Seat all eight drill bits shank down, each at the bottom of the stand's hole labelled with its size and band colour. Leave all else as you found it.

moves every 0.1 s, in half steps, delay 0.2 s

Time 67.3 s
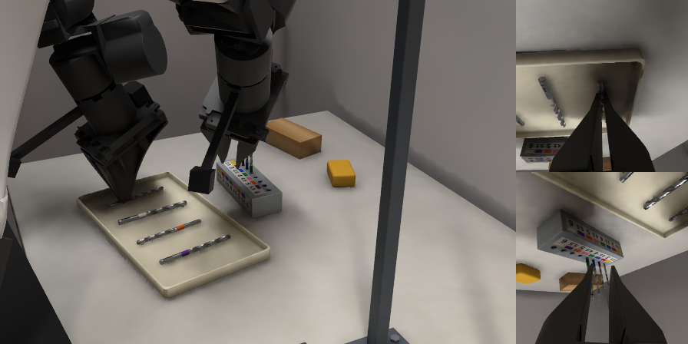C526 R490583441501574567407476527017 L457598440536590525442502581003

hold
L496486499500502503500
R500512497496498504500 L503458500500504500500
R487512493493496513500 L523444505502506486500
R473510491490492526500 L550434511506508470500
R459504489487488540500 L575432510507510452500
R451496488486484550500 L584440513511514442500
R446488488484484559500 L580446511513516439500
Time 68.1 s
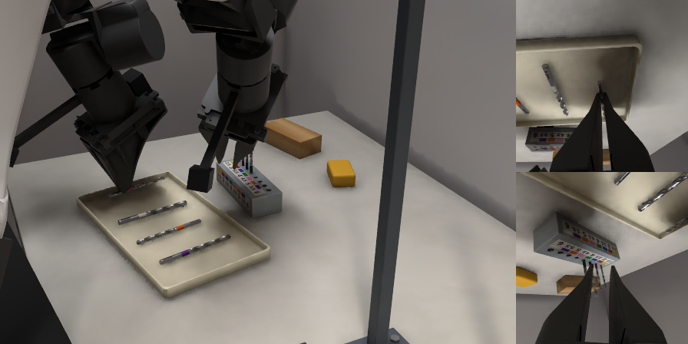C526 R487582441493575565408470524017 L462591440546585524445507583003

R442480486482482563500 L577444509515518437500
R439476487484482564500 L578432502516518433500
R439474487484484564500 L578420499517518429500
R444476486485486557500 L573410497517518426500
R457482490488490549500 L564406496519518427500
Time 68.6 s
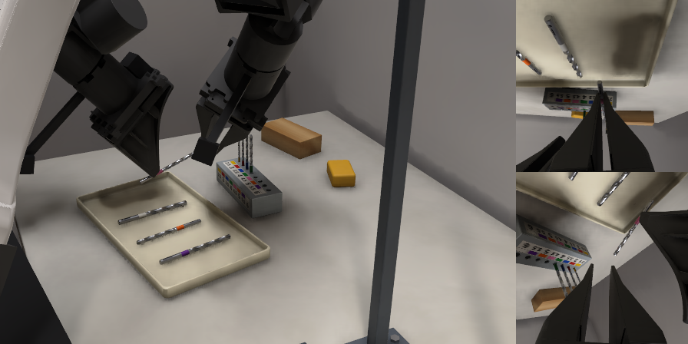C526 R481577442465572560418446517017 L470586442571566524456514589003

R470490494 L551418498518516434500
R484498496492496523500 L537432502518514443500
R491504497 L523454502514510458500
L509478503510506474500
R499508499 L501494501508502488500
